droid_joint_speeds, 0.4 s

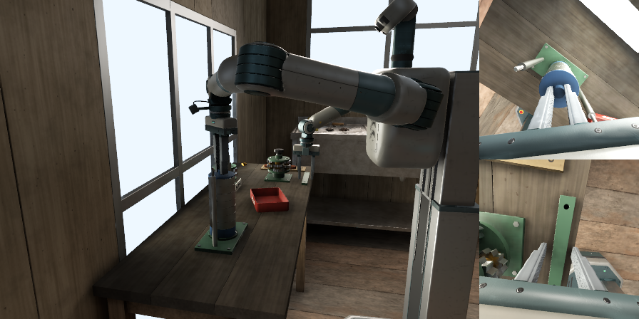R joints 91 98 -120 119 -105 65 -61, 328 -576 816, 0 0 -100, -100 8 0, 52. L joints 105 32 -104 102 -79 82 -72, 602 144 1037, 0 0 -100, 65 -76 0, 23. Torso joints 731. Base. Camera 354 1205 1323, 17 -96 -23, -98 -17 -1

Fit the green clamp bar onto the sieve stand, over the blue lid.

[0.00, 0.01, 0.00, 0.01, -0.02, -0.01, 0.00, 1.00, 0.00, 0.00, 0.00, -0.01, 0.00, 0.00, -0.01, 0.69, 0.000, 0.000, 0.000, 0.000]
